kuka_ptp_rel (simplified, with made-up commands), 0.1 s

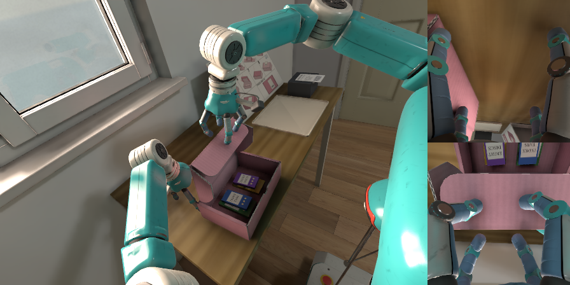R joints 122 30 -80 76 105 -89 23, 504 6 957, 19 1 -98, 64 75 14, 53, tips 0 -33 123, 39 0 124, 0 33 123, -33 0 123. L joints 79 36 -51 69 90 -87 -86, 580 105 782, -4 -37 -93, 66 69 -31, 126, tips 0 73 124, 72 0 123, 0 -73 123, -73 0 123. Torso joints 260. Base. Camera 205 341 1273, 57 -55 -61, -78 -59 -20

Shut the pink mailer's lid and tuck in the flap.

R: PTP_REL {A1 0.01, A2 1.03, A3 -0.18, A4 3.94, A5 -1.01, A6 1.20, A7 2.75}
R: GRIP(53.5)
R: SET_index({index_x -1.2, index_y 0.0, index_z 0.0})
L: PTP_REL {A1 -0.02, A2 0.00, A3 0.01, A4 -0.05, A5 0.01, A6 0.01, A7 -0.07}
